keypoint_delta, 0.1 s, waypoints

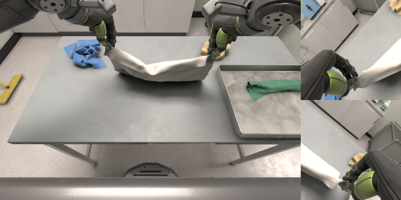R 187 298 355, -1 100 1, -2 -1 100, 0, tips 16 32 123, 23 44 124, 6 44 124, -10 43 56, -22 42 51. L -132 301 392, 1 100 1, -30 1 -95, 0, tips 16 -43 123, 23 -54 125, 6 -52 123, -11 -43 56, -22 -42 51. Base. Head 0 58. Camera 1326, 0 85 53, 100 0 0

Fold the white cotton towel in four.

R500446492500500505501499505t502524490i496490495m498490493r500499500l500500500 L489445476502501497499501498t503477489i498513494m499508495r500500500l501501500 B500500500 E497499
